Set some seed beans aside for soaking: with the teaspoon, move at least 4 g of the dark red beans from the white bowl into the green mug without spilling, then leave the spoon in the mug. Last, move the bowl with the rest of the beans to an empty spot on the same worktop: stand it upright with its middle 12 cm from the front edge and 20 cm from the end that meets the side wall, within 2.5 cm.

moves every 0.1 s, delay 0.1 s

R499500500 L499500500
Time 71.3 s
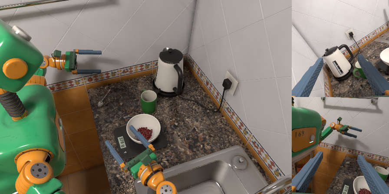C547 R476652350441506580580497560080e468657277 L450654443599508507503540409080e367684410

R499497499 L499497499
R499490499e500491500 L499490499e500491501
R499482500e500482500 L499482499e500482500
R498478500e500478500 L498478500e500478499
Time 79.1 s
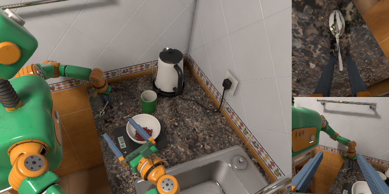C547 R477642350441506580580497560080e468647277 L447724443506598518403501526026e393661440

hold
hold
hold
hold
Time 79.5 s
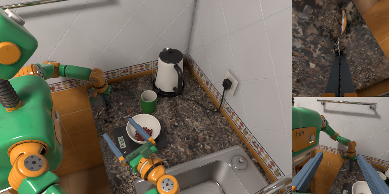C547 R477642350441506580580497560080e468647277 L447724443506598518403501526001e393661440

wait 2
L499498499500501500500
L499495499500503500500
L501493500500509500500
L502493500500517500500
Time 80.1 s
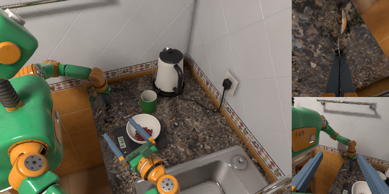C547 R477642350441506580580497560080e468647277 L447723443506598518404501530001e393660441

L502493500500526500500
L503494500500532500500
L504496500500536500500
L504497499500538500500
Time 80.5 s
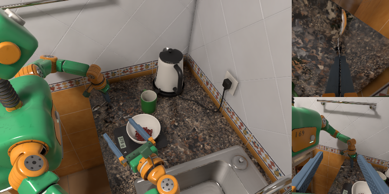C547 R477642350440506580580497560080e468647277 L449720443512598515419501559001e391656443

L503498499500538500500
L503498499500537500500
L503499499500537500500
L503499499500538500500
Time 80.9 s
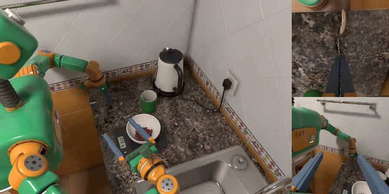C547 R477642350441506580580497560080e468647277 L451719443519598505469501595001e389651445

L502499498499538500500
L502499498497538501500
L501499498495537502500
L500499498494537503500
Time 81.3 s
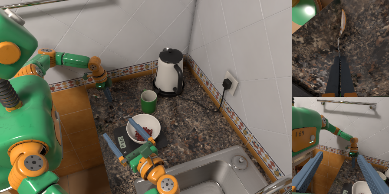C547 R476642350441506580580497560080e468647277 L452719443518598490524505597001e390650446

L500499498493536504500
L500499498493536505500
L499499498494537506500
L498499498495537507500
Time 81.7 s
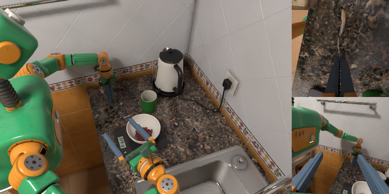C547 R476642351441506580580497560080e468647277 L453719442505597475565516575001e400654444

L498500498496537508500
L498499499497537509500
L498499500498536509500
L498500500499535509500
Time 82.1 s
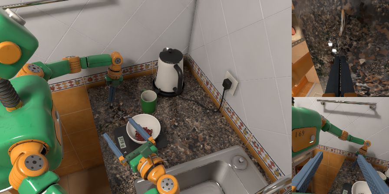C547 R477642351441506580580497560080e468647277 L453718442476593473593530523001e417654440

L498501501501535508500
L498501502502534508500
L498501502503533508500
L498502502503532508500
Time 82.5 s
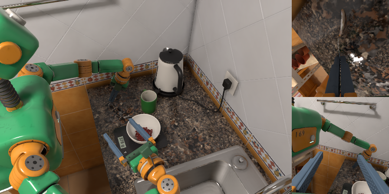C547 R477642350441506580580497560080e468647276 L453719443455589492588542476001e431652432

L498503501503529507500
L498503501502525506500
L498504501501518504500
L499505501501510502500
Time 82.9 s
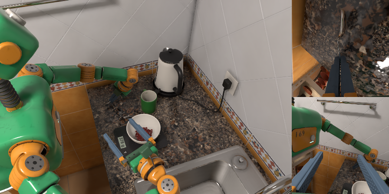C547 R477642350441506580580497560080e468647276 L453720444448584515567551446001e435654427

L499504500501504500500
L498503500500501500500
hold
hold
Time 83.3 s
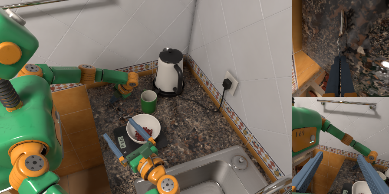C547 R477642350441506580580497560080e468647276 L453722444448583519563552442001e435655425

hold
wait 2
L497499499
hold
hold
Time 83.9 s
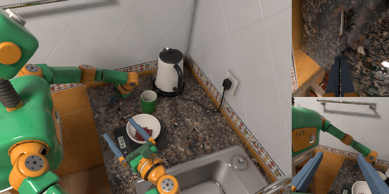C547 R477642350441506580580497560080e468647276 L453722444448583519563552442001e435655425

hold
L498500499500500500515
hold
hold
L499502499
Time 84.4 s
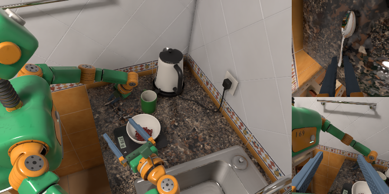C547 R476642350440506580580497560080e468647277 L452721444448583519563553443015e435655425

hold
hold
hold
L499499499
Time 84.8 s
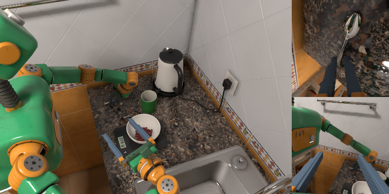C547 R476642350441506580580497560080e468647277 L452721444448583519563553443015e435655425

L499496499499501499500
L499491500500502496500
L498488500501504492500
L497489501503508486500e467496531
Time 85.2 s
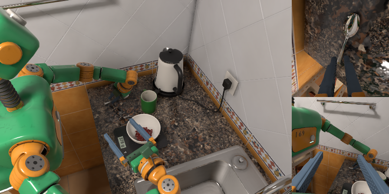C547 R477643350441506580580497560080e468647277 L453719444452585521563550441016e433655428

L497492502504511480500
L497494503505513476500
L498495503505515473500
L499496502505516471500
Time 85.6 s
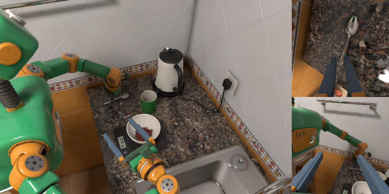C547 R476642350440506580580497560080e468647276 L452716445485593532566534433016e415653441

L500497501506517470500
L499497500506517471500
L499496499506517471500
L499496498505516472500
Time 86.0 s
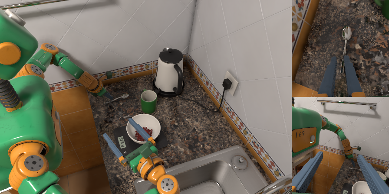C547 R476642350440506580580497560080e468647277 L452714446534586538559512420016e393645447

L498497497504516475500
L498498496503513482500
L498499497502508488500
L500499499501504493500
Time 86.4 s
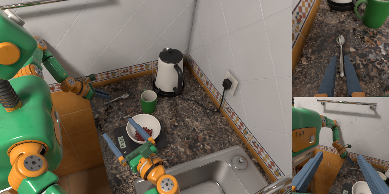C547 R476642350440506580580497560080e468647277 L451713445566568533545500411016e382637447

L500499499501502497500
hold
hold
hold
hold
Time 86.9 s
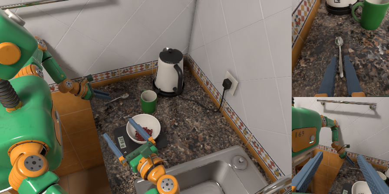C547 R477642350441506580580497560080e468647277 L451713445569565532543498410016e381637447

L500499500
L501500500
hold
L500500500
hold
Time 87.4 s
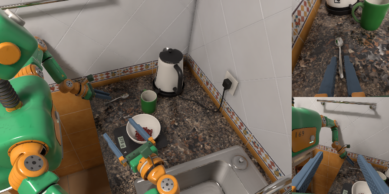C547 R477642350441506580580497560080e468647277 L452713445569565532543498410016e382637447

hold
L501503501502499501500
L503508502505499502500
L506514503507499503500
L507517504509498504500
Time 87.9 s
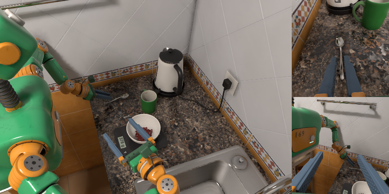C547 R476642350441506580580497560080e468647277 L453715446568565534544502410016e383640447

L505515503507498504500
L502512501504499503500
L500507499
L499504499
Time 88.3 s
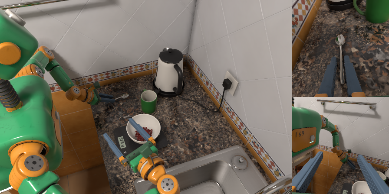C547 R477642350441506580580497560080e468647277 L456721447564564542545513412016e386648446

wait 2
L499500500
hold
L499500500500500500494
hold
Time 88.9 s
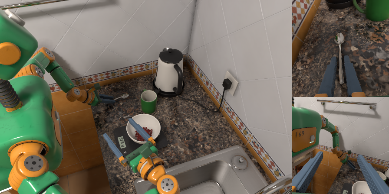C547 R477642350441506580580497560080e468647277 L456722447564564542545513412016e387649445

L499500500500500500497
hold
L499500499500500500497
hold
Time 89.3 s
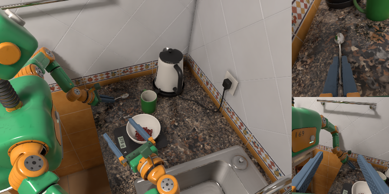C547 R477642350441506580580497560080e468647277 L455722447564565542545513412007e387649445

hold
hold
L499496500500500500504
L499491500
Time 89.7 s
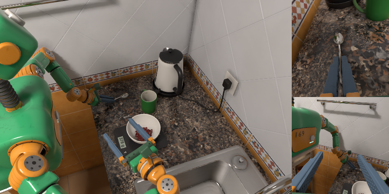C547 R476642350441506580580497560080e468647277 L455722447564565542545513412006e387649445

L500485498
L502479496499501500500
L506472492497501501500
L510467487494502502500
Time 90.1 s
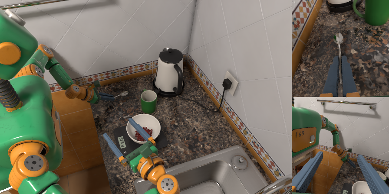C547 R477642350440506580580497560080e468647277 L456716446564565541544513411006e386645446

L515465481491503503500
L519465476489503504500
L522466471487504505500
L523467468486505506500
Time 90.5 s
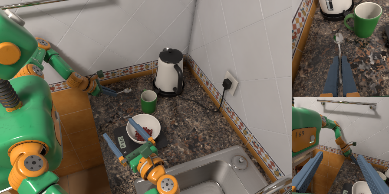C547 R476642350440506580580497560080e468647277 L462702439561573531541505409006e386639448

L521470466485506507500
L519474462483507508500
L516481458482509511500
L513488454482511513500
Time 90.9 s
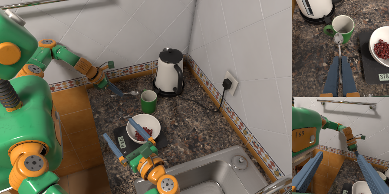C547 R477642350441506580580497560080e468647277 L470690427555583513533492406006e396641449

L510494450481513514500
L507498449481514514500
L504501455483513513500e532504488
L502502463486510511500
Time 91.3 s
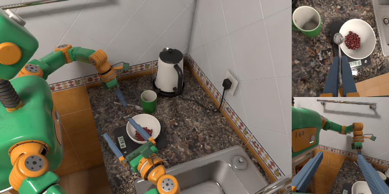C547 R477642350441506580580497560080e468647277 L476685405534592478519471406006e413645445

L501501474490507508500
L499500484493504505500
L498500493497502502500
hold
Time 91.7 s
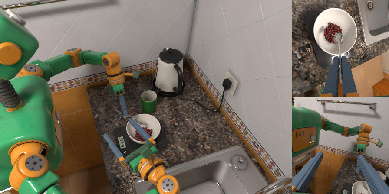C547 R477642350441506580580497560080e468647276 L477685393518590461512458410006e422646441

L499501500500500500500
hold
hold
hold
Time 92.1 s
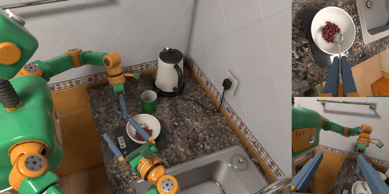C547 R477642350441506580580497560080e468647277 L477686393517590460512458410006e423646441

hold
L498500501
hold
L498500501
hold
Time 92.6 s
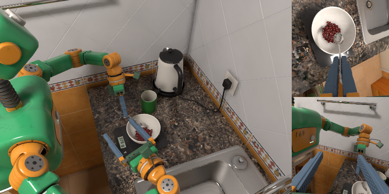C547 R477642350441506580580497560080e468647277 L477686393517590460512458410006e422646441

hold
hold
L499503497498498504500
L499505495497495509500
L500508492496492515500
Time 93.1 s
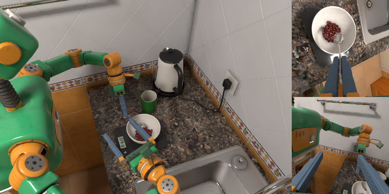C547 R477642350441506580580497560080e468647277 L477686393517590460512458410006e423646440

L500510489494490519500
L500511489494490519500
L500512490495491516500
L499513494497494510500
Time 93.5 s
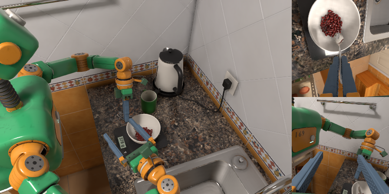C547 R477642350441506580580497560080e468647277 L477690389497588453536457417006e431648435

L498515498
L499514502500500497500
L501513506500501494500
L503509509499502492500
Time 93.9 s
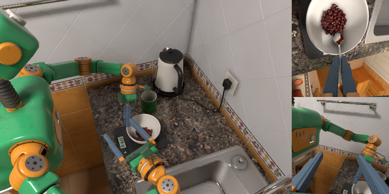C547 R477642350441506580580497560080e468647276 L477696387492586450544458420006e432650432

L506507510500502492500
L509505510500501493500
L509503509500501495500
L508503510500502492500
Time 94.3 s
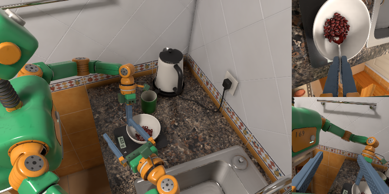C547 R477642350441506580580497560080e468647277 L480700391501586449537453420006e429652434

L507504511501503488500
L507503512501504486500
L507501513501504485500
L508498512502504485500
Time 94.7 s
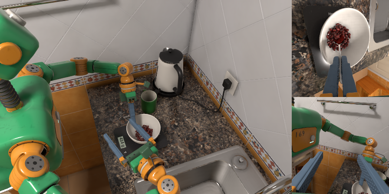C547 R477642350441506580580497560080e468647276 L484701395512585449526448419006e426653436

L507496510503504485500
L505495508504505484500
L503495507504505484500
L501496504506505484500
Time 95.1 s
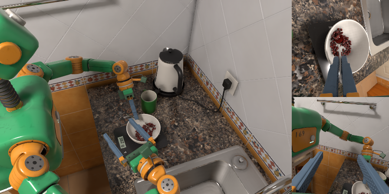C547 R477642350440506580580497560080e468647277 L488700399528583451508447416006e420654439

L500497501508505485500
L499498498510505485500
L499499495511505485500
L499499493512505484500
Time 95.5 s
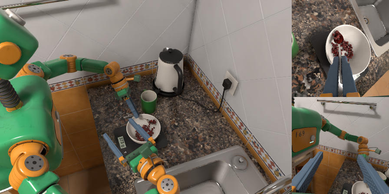C547 R477642350440506580580497560080e468647277 L488699400543580458491457410006e413654442

L499498494512505484500
L497498494511504484500
L496499495509502483500
L496499495508501482500
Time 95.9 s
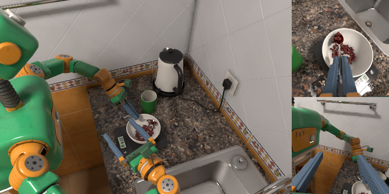C547 R477642350440506580580497560080e468647277 L488698398560574468477477405006e407655443

L497498495507501481500
L497497495506501480500
L497496495505500480500
L496495495503499480500
